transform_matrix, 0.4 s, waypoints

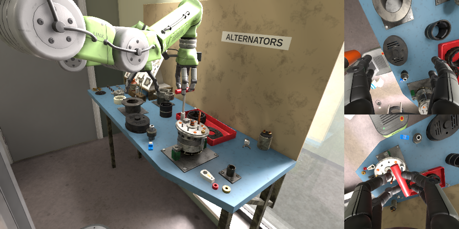R 525 -40 267, 0 0 -100, 37 93 0, 20, tips 14 -29 148, 18 7 142, -18 30 148, -18 -9 143. L 480 226 194, 0 0 -100, 94 -34 0, 126, tips 18 73 147, 18 -74 147, -18 -74 147, -18 74 147. Base. Camera 64 -592 500, 53 73 -43, 82 -58 4
right matrix: -0.928 0.371 0.003 0.525 0.371 0.928 -0.001 -0.040 -0.003 0.000 -1.000 0.267; gripper: 0.020; thumb: 0.014 -0.029 0.148; index: 0.018 0.007 0.142; middle: -0.018 0.030 0.148; ring: -0.018 -0.009 0.143
left matrix: 0.342 0.940 -0.003 0.480 0.940 -0.342 0.000 0.226 -0.001 -0.003 -1.000 0.194; gripper: 0.126; thumb: 0.018 0.073 0.147; index: 0.018 -0.074 0.147; middle: -0.018 -0.074 0.147; ring: -0.018 0.074 0.147
base: 0.000 0.000 0.000

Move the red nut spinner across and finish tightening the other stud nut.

right matrix: -0.950 0.311 0.001 0.515 0.311 0.950 -0.001 -0.037 -0.002 -0.001 -1.000 0.266; gripper: 0.005; thumb: 0.014 -0.027 0.148; index: 0.018 0.003 0.141; middle: -0.018 0.026 0.148; ring: -0.018 -0.006 0.142
left matrix: 0.342 0.940 0.005 0.481 0.940 -0.342 0.002 0.226 0.003 0.004 -1.000 0.194; thumb: 0.018 0.074 0.147; middle: -0.018 -0.073 0.147
base: 0.001 0.000 0.000
